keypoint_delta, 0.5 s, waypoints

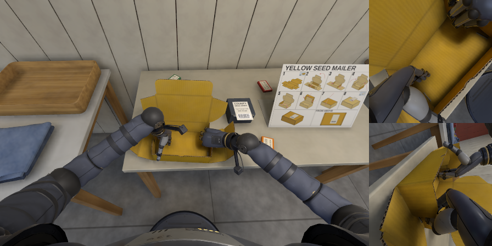R 109 650 369, 0 80 60, -100 -3 3, 0, tips 15 43 122, 19 54 126, 5 54 125, -12 53 121, -28 52 110. L -90 642 311, -14 87 -47, -24 -49 -84, 96, tips 15 10 123, 21 -106 124, 4 -105 125, -13 -107 121, -28 -103 103. Base. Head 0 55. Camera 686, 0 82 58, 100 0 0

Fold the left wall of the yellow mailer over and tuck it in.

R503506504506503494497503495t508535479i500477488m499488494r501496498l501496499 L499440479496520518509501524t500501500i500500500m500490499r500501500l500499499 B500500499
